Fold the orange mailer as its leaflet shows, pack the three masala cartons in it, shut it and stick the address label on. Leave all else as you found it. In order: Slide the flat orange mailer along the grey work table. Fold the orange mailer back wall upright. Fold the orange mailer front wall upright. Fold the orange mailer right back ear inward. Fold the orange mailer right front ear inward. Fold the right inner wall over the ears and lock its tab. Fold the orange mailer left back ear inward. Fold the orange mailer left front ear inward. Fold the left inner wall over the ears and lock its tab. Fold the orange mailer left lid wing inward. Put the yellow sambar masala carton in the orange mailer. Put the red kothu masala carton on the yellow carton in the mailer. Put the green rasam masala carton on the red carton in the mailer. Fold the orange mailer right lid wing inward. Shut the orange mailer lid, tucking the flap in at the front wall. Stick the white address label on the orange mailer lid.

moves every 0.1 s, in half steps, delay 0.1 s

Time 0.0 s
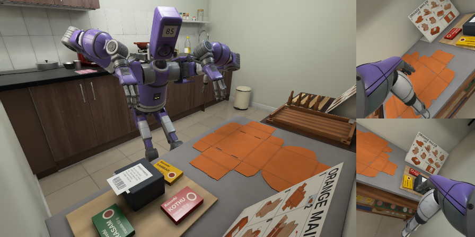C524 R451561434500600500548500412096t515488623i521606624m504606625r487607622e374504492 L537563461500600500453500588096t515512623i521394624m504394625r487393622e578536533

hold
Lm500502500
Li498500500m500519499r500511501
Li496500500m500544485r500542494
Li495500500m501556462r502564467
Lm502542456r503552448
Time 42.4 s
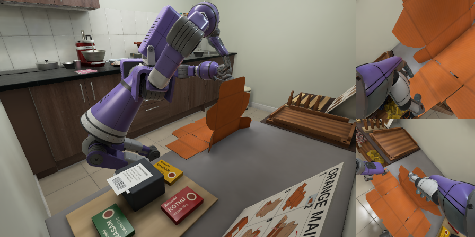C524 R540535472470594515582533454000t574580591i522587615m505577609r487574604e504499409 L580595505501600500443500582030t516484607i516421608m506456574r490460566e507556567

Rt446422525i495514505m502474470r503472467
Rt453453509m502489481r502485474
Rt476475497i499503499
Rt491489497m500499497r500499494
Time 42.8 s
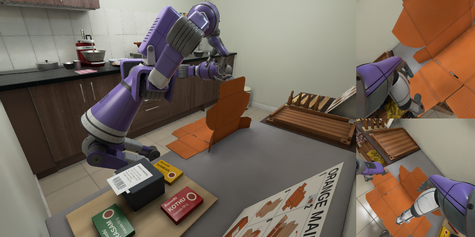C524 R540535472470594515582533454064t524495625i516605624m506545577r490541570e504499409 L580595505501600500443500582030t516484607i516421608m506456574r490460566e507556567

Rt493500499i500499500m500499498r500500498 L501498501
R494508497499490504500t494509501i499495501 L501470516499490493500
R489516491499476510500i499490501 L503432534496480484500
R487520490498468516500t499507501i500491500 L501414544496474479500
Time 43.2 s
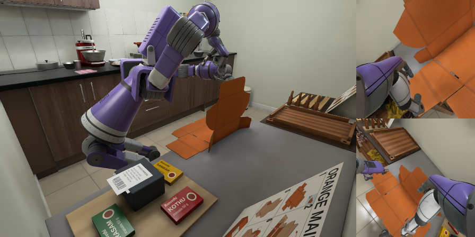C524 R539536471467594512584535458060t516495624i515597626m506544574r490540566e505501408 L580591507504600500439503579030t516484607i516421608m506456574r490460566e505553572

R489522489498466516500t500505500 L501414544495474477500e470454558
R487522487498466516500i500499498 L501414547492474477500
R487520487500468514500t500503500i500502499e499512487 L498418547493476479500
R487520487500466514500t500504500i500498500e497512486 L497414548492474477500
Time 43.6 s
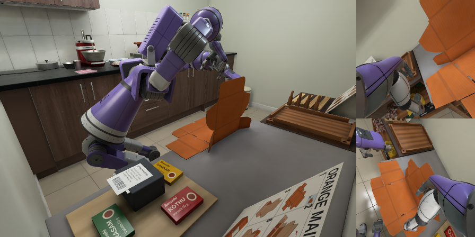C524 R536540468455589502587544479050t515502625i515590626m506544574r490540566e507505404 L581572517521598497426518565030t516484607i516421608m506456574r490460566e498544584

R486518489501466513500t499500500i500500499 L493418547490476476500
R487520487503466514500t500503500i500497500 L491420548490476476500
R489520489503466514500t500499500i500501500 L490420549490476476500
R487520487504466513500 L486420548490478476500
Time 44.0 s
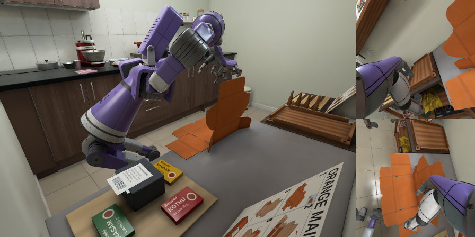C524 R533544465447584491585553502047t515504625i515589625m506544574r490540566e508509402 L580554527539592496420536549030t516484607i516421608m506456574r490460566e490539593

R487518487504466513500i500502500 L483422548489478474500e462482535
R489516489506468511500 L480424545489478474500e462484532
R489518489506468511500 L477426545489480474500e464490529
R489518489506466511500 L484452530492488483500e473494521
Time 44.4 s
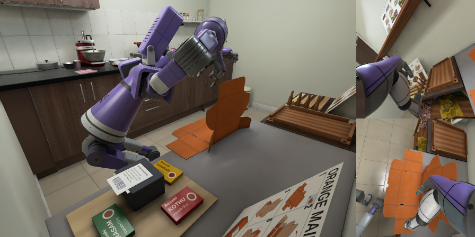C524 R530548462444580480576560525049t515503625i515591626m506544574r490540566e510515399 L577537537556583497422554532030t516484607i516421608m506456574r490460566e482536600

R489518489506466511500 L493480513e490496507
R489518489507466510500
R489516489508466509500
R489518489510466510500
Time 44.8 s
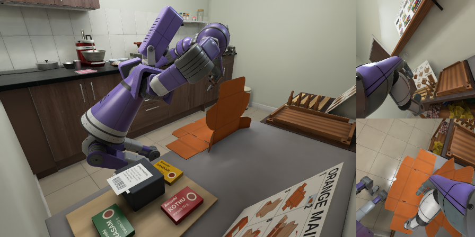C524 R528551459444577469562563546049t515503625i515591626m506544574r490540566e511520396 L575532540561579497424559528030t516484607i516421608m506456574r490460566e480536601

R489516489510466510500
R490516490511466509500
R490518490511466509500
R490518490511468509500
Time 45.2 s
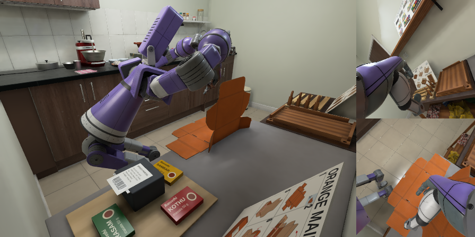C524 R526555457447576462546563562049t515503625i515591626m506544574r490540566e512524394 L575532540561579497424559528030t516484607i516421608m506456574r490460566e480536601

R489516491513468507500
R492510494508478503500
hold
hold
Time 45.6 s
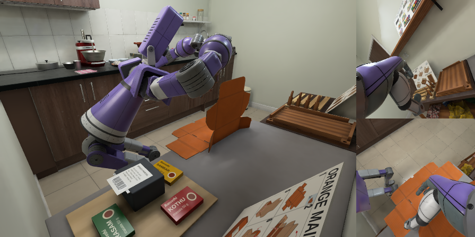C524 R524558454453577457528559576049t515503625i515591626m506544574r490540566e512528392 L575532540561579497424559528030t516484607i516421608m506456574r490460566e480536601

hold
B501501499
B502504496
R501500501 B503507492
B505511488
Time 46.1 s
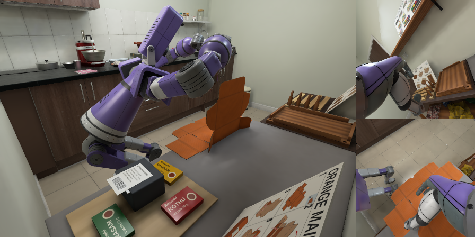C524 R524558455453577458529559575049t515503625i515591626m506544574r490540566e511528393 L576532540561579496424559529030t516484607i516421608m506456574r490460566e482536602

B507514485
B509517481
B511520478
B512522475
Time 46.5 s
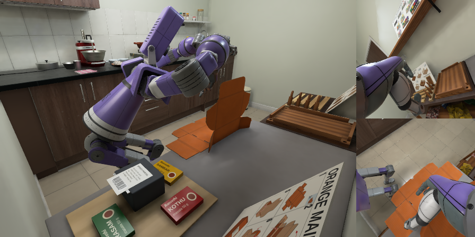C524 R523558457451577460533559574049t515503625i515591626m506544574r490540566e506528397 L579532540560579493426559532030t516484607i516421608m506456574r490460566e489536607

B513525472
B514527470
B516530467
B517532464
